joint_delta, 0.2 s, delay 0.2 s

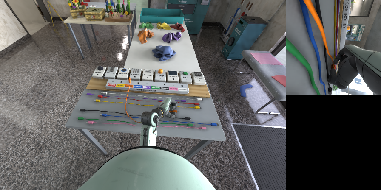R joints -1 -6 125 -41 -68 -26, 541 -158 7, 11 -81 -57, 99 10 6, 8, tips 22 37 128, 24 76 131, 8 52 89, -14 49 80. Torso joints 503. Base. Camera 106 8 678, 63 7 -77, 11 -99 0

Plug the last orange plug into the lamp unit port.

R500500500500500500492t500504501i501492500m500500500r500500500 B500500500
